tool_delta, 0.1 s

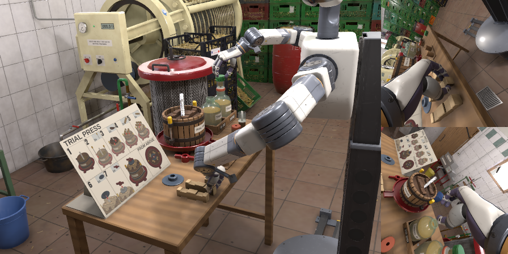R 118 443 1697, -32 94 11, -92 -28 -29, 32, tips 15 23 125, 24 70 125, 7 70 125, -10 40 66, -22 39 59. L 30 725 1163, -26 94 23, -56 5 -83, 20, tips 16 -32 123, 24 -67 125, 6 -66 124, -9 -41 61, -21 -40 55. Base. Camera 1530, -2 38 92, 100 7 0

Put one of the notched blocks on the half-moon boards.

R500500500500500500501t500500500i500500500m500500500r500500500l501500499 L500500500500500500485t501488497i499508499m500506498r500500497l500500498 B500500500
